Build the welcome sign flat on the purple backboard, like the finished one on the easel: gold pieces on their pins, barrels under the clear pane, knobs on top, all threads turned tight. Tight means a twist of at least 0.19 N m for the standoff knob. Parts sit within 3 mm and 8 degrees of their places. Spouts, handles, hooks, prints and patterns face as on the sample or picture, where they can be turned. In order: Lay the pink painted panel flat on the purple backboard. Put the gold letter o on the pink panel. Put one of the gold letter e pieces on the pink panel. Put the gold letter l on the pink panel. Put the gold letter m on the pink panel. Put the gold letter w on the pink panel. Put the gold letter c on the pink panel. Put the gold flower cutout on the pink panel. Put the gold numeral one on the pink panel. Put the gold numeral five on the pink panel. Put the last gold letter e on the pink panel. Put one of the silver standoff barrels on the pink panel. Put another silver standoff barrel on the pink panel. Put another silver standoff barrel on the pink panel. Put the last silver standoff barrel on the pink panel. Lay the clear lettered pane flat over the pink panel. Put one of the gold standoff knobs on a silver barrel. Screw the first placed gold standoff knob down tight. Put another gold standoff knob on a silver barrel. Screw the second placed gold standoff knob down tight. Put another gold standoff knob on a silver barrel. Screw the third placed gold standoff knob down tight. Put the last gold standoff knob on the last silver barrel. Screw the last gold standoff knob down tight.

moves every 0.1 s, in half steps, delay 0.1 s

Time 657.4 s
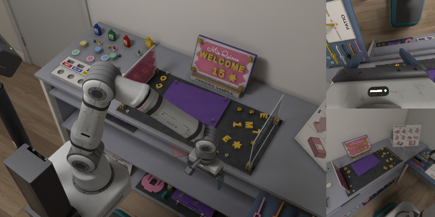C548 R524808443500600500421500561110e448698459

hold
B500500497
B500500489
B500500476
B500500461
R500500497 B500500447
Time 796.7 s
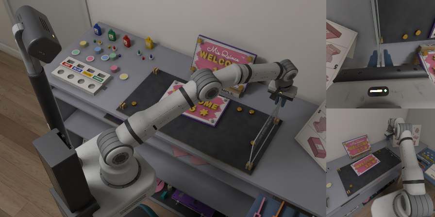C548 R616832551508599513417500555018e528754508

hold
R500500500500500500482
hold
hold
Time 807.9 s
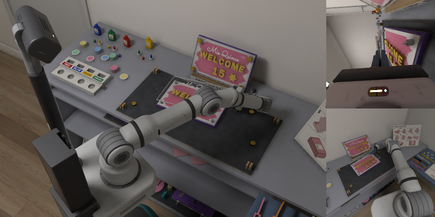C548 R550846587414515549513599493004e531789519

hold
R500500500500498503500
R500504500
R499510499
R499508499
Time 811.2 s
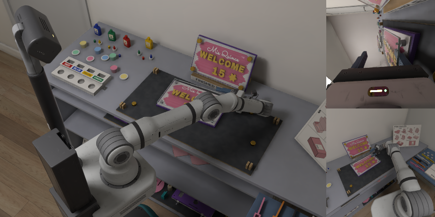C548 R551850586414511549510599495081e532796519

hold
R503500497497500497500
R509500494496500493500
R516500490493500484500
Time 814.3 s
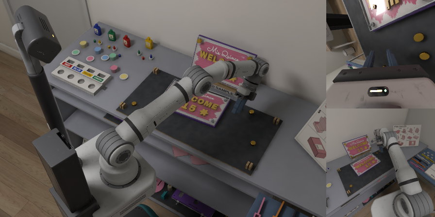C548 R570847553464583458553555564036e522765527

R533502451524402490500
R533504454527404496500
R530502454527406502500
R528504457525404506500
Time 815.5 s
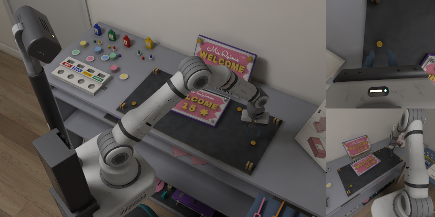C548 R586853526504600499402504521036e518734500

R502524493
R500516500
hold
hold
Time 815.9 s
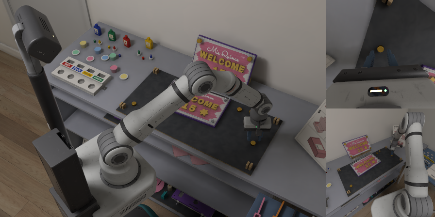C548 R586858524500600500400500506036e522738500

hold
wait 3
R499510499
R499520499
R499530499
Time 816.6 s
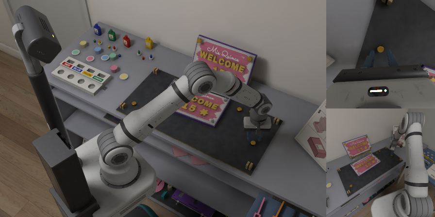C548 R586859524500600500400500506036e522738500

R500532500
R500524500
R500514500500500500477
R499506499
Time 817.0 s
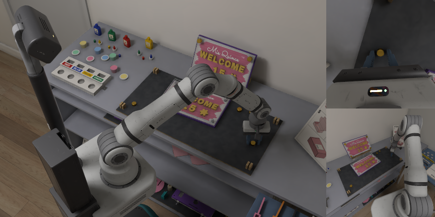C548 R586865524500600500400500506036e524742501

R500504500
hold
R500500500
hold
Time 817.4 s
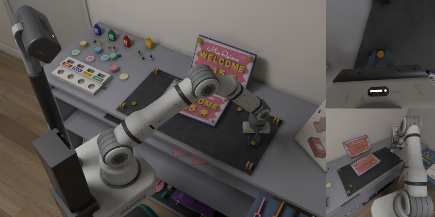C548 R586866523500600500400500506022e525743501

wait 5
R500502500
hold
hold
R500488500
R499470501500498500500
R489450508501488499500
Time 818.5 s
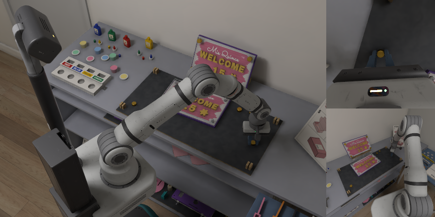C548 R586864524500600500400500506022e524742501

R473440518500472500500
R454446533500444500500
R438460546500418500500
R430474551500404500500
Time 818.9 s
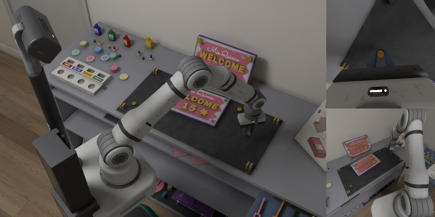C548 R579853529500600501403501475022e517733501

R427482554499400501500
R427490554500400500500
R427494554501400501500
R426498553501400501500
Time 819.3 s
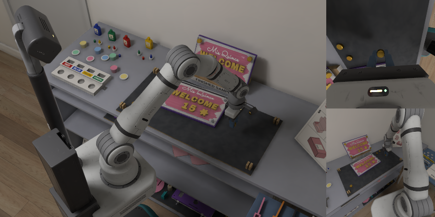C548 R563850541501600500447501415022e508726507

R430502551500402500500
R438508546500410500500
R448510539501420501500
R460516528501438501500
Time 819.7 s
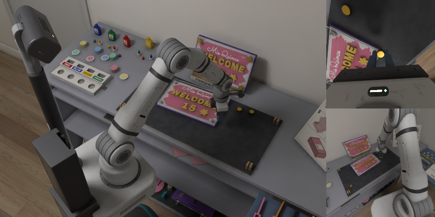C548 R548851551500600500515500401022e501723514

R471522519500456500500
R484522512500476500500
R494520506
R499512501
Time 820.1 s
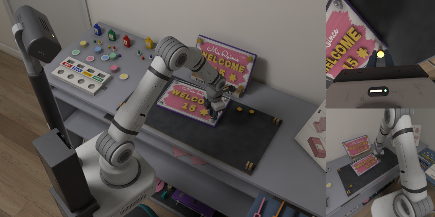C548 R543855555500600500542500409022e499724518

R500504500
hold
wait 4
R500502500
R500504500
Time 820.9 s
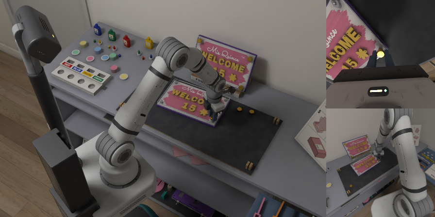C548 R543856555500600500542500409022e500725518

R500504500
R499504499
R499506499
R500506500500498500500
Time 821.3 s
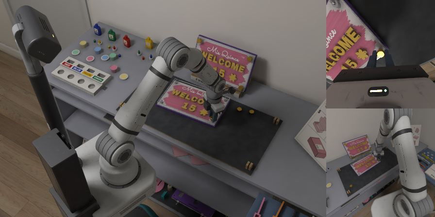C548 R543857555500600501542500409022e500726519

R500504500
hold
hold
R500500500500550500500
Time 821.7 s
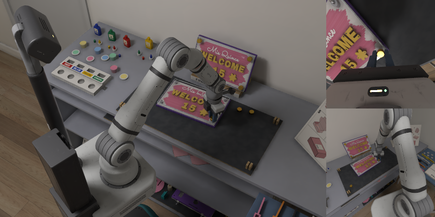C548 R543858555500600500542500409022e500726519

R500500500500600500500
R500500500500616500500
R500500500500618500500
R500500500500618500500
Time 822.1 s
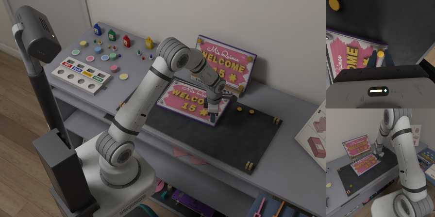C548 R543858555500600500474500403022e500726519

R500500500500618500500
R500500500500618500500
R500500500500618500500
R500500500500618500500
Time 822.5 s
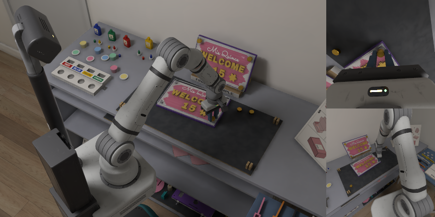C548 R543858555500600501409500460022e500726519

R500500500500618500500
R500500500500618500500
R500500500500618500500
R500500500500618500500
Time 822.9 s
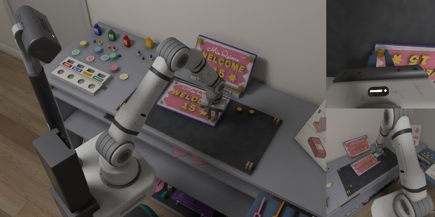C548 R543858555500600501411500546022e500726519

R500500500500620500500
R500500500500620500500
R500500500500618500500
R500500500500618500500
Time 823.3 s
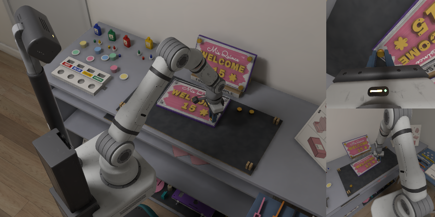C548 R543858555500600501481499598022e500726519

R500500500500618500500
R500500500500618500500
R500500500499618501500
R500500500500618500500
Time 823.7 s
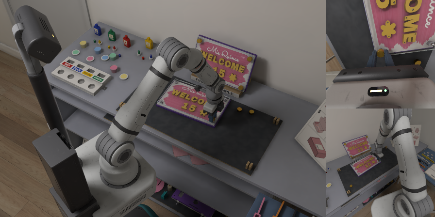C548 R543858555500600501564499577022e500726519

R500500500500618500500
R500500500500618500500
R500500500500618500500
R500500500500618500500
